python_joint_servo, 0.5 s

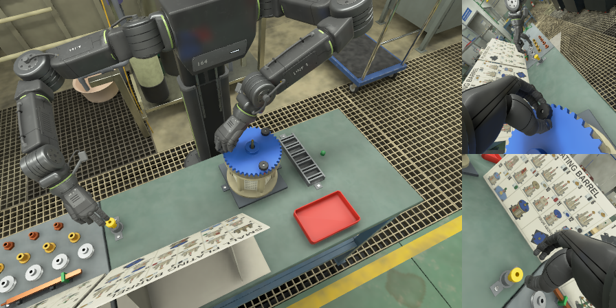R joints 110 106 -120 101 99 -46 -28, 396 -518 125, 1 0 -100, 96 29 1, 37, tips 13 14 104, 20 63 105, 5 64 105, -8 34 55, -18 32 50. L joints 106 14 -112 109 92 -32 11, 395 -112 182, 1 0 -100, -10 99 0, 22, tips 12 -18 105, 20 -54 105, 5 -52 106, -8 -34 55, -18 -33 50. Torso joints 768. Base. Camera 837 -281 824, -53 21 -82, 44 90 -6
right.servo_j([1.925, 1.849, -2.097, 1.759, 1.732, -0.806, -0.487])
right.gripper.move(0.037)
right.move_thumb(0.013, 0.014, 0.104)
right.move_index(0.020, 0.063, 0.105)
right.move_middle(0.005, 0.064, 0.105)
right.move_ring(-0.008, 0.034, 0.055)
right.move_little(-0.018, 0.032, 0.050)
left.servo_j([1.844, 0.253, -1.947, 1.903, 1.604, -0.564, 0.187])
left.gripper.move(0.022)
left.move_thumb(0.012, -0.018, 0.105)
left.move_index(0.020, -0.054, 0.105)
left.move_middle(0.005, -0.052, 0.106)
left.move_ring(-0.008, -0.034, 0.055)
left.move_little(-0.018, -0.033, 0.050)
torso.move(0.768)
base.move(0.000, 0.000, 0.000)

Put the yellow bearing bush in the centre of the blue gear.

right.servo_j([1.924, 1.851, -2.100, 1.761, 1.730, -0.801, -0.488])
right.move_ring(-0.008, 0.034, 0.054)
right.move_little(-0.018, 0.033, 0.050)
left.servo_j([1.562, 0.164, -1.656, 1.529, 2.129, -1.133, -1.108])
left.gripper.move(0.003)
left.move_thumb(0.016, -0.052, 0.092)
left.move_index(0.017, -0.038, 0.099)
left.move_middle(0.004, -0.035, 0.097)
left.move_ring(-0.008, -0.034, 0.053)
left.move_little(-0.018, -0.033, 0.048)
torso.move(0.770)
